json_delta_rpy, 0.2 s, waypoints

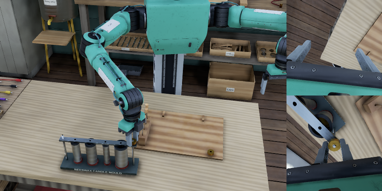R 766 -274 940, 0 0 -100, -73 69 0, 28. L 622 356 1048, 0 0 -100, 0 -100 0, 110. Camera 1808 -307 1923, -81 6 -59, 8 100 -1

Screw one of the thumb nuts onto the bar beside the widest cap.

{"right": {"position": {"x": -0.6, "y": 1.2, "z": -2.1}, "rotation": {"roll": -0.1, "pitch": 0.1, "yaw": -1.2}, "grip": 0.17}, "left": {"position": {"x": 0.1, "y": 0.0, "z": 0.1}}}
